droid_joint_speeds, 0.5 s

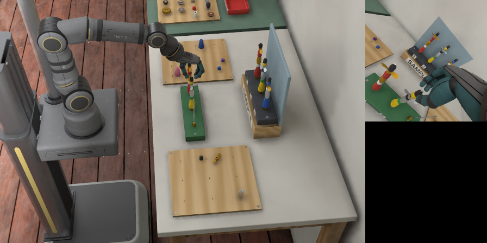R joints -17 -12 -15 114 -6 40 4, 457 8 192, 0 0 -100, 100 -1 0, 17, tips 12 25 105, 20 55 106, 5 54 105. Torso joints 491. Base. Camera 360 -1191 1286, 3 67 -74, 100 -8 -3

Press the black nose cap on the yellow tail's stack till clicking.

[0.00, 0.01, 0.00, -0.04, 0.00, 0.03, 0.00, 0.83, 0.001, 0.007, 0.000, 0.000, -0.010, 0.000, 0.000, -0.004, 0.002, 0.000, 0.000, 0.000, 0.000]
